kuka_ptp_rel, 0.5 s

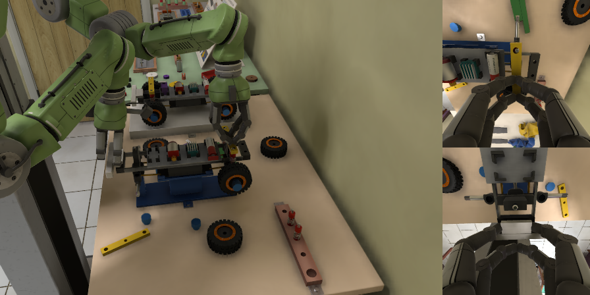R joints -52 -49 35 124 77 -157 -146, 138 -67 145, -17 0 -98, 0 -100 0, 43, tips 18 -29 146, 18 31 146, -18 7 140, -18 -5 140. L joints -35 -14 68 53 52 -126 -99, 426 -85 177, 1 -17 -99, 100 1 1, 0, tips 18 4 146, 18 -7 146, -18 -5 147, -18 6 147. Torso joints 816. Base. Camera 281 -809 670, 14 80 -58, 99 -17 0

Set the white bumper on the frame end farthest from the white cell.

R: PTP_REL {A1 0.03, A2 0.70, A3 -1.38, A4 0.38, A5 -0.79, A6 0.86, A7 -0.85}
R: GRIP(47.5)
R: SET_thumb({thumb_x 0.0, thumb_y -29.0, thumb_z 8.5})
R: SET_index({index_x 0.0, index_y 39.7, index_z 13.9})
R: SET_middle({middle_x 0.0, middle_y 11.0, middle_z 4.4})
R: SET_ring({ring_x 0.0, ring_y -10.4, ring_z 3.7})
L: GRIP(0.2)
